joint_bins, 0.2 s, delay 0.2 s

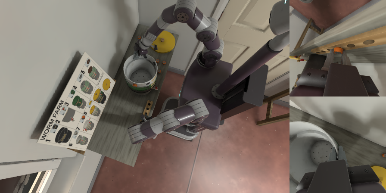R joints -4 31 11 112 -93 -15 65, 516 -95 282, 40 29 -87, 59 -81 1, 10. L joints 41 79 12 116 -59 -48 142, 332 238 35, 46 -45 -77, 71 71 1, 26. Torso joints 806. Base. Camera 225 455 1310, 12 -28 -95, -94 -35 -2

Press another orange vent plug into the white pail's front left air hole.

128 128 128 128 127 128 129 0 124 110 129 139 113 130 97 0 128 128 128 128
